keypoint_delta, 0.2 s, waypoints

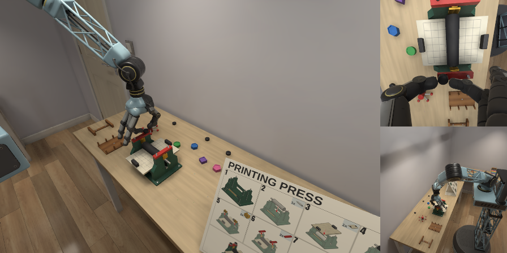R -222 494 711, 1 100 1, -77 1 -64, 23, tips 0 -25 158, 30 110 169, 0 21 160, -30 108 169. Base. Camera 640, -2 56 83, 100 3 0

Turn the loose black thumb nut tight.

R500500499495500510504500490t500499500i500513489m500501500r500514490
